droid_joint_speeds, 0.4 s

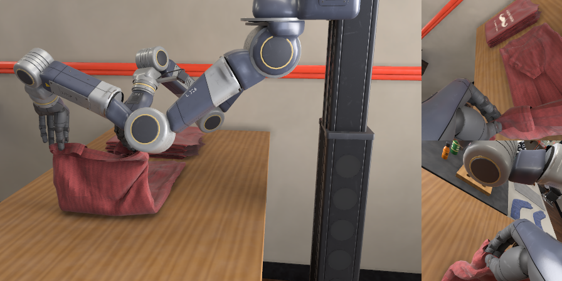R joints -4 42 -40 96 45 -91 -15, 403 106 996, -1 0 -100, 23 97 0, 0, tips 15 47 121, 19 59 126, 4 56 125, -13 51 122, -28 53 109. L joints 11 61 -23 54 55 -94 -60, 611 105 997, 0 1 -100, -24 97 1, 2, tips 14 -33 125, 21 -50 125, 5 -51 126, -13 -47 122, -28 -49 109. Torso joints 625. Base. Camera 98 1105 1309, 12 -95 -28, -99 -12 0

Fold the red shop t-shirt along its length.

[0.00, 0.00, 0.00, 0.00, 0.00, 0.00, 0.00, 1.00, 0.000, 0.000, 0.000, 0.000, 0.000, 0.000, 0.000, 0.000, 0.000, 0.000, 0.000, 0.000, 0.000, 0.000, 0.000, 0.00, 0.00, 0.00, 0.00, 0.00, 0.00, 0.00, 1.00, 0.000, 0.000, 0.000, 0.000, 0.000, 0.000, 0.000, 0.000, 0.000, 0.000, 0.000, 0.000, 0.000, 0.000, 0.000, 0.000, -0.002, -0.042, 0.000]
